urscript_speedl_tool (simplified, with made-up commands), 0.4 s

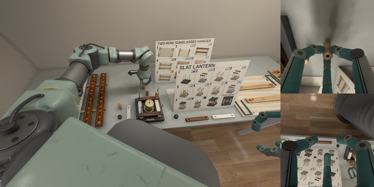R 354 308 64, 0 100 0, -94 0 35, 48, tips 0 -32 147, 28 16 147, -28 16 147. L 23 567 493, 0 100 0, -60 0 80, 16, tips 0 17 146, 13 -8 145, -14 -8 145. Base. Head 24 54. Camera 1424, 0 81 59, 100 0 0

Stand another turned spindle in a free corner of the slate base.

right: speedl(in_tool([0.000, 0.000, 0.000, 0.00, 0.00, 0.00]), a=5)
right: rq_move(169)
right: set_thumb([0.000, 0.000, 0.000])
right: set_index([0.000, 0.000, 0.000])
right: set_middle([0.000, 0.000, 0.000])
left: speedl(in_tool([0.015, -0.054, -0.247, 0.00, 0.00, 0.31]), a=5)
left: rq_move(252)
left: set_thumb([0.000, 0.000, 0.000])
left: set_index([0.000, 0.000, 0.000])
left: set_middle([0.000, 0.000, 0.000])
set_base([0.000, 0.000, 0.000])
set_head([0.00, 0.00])
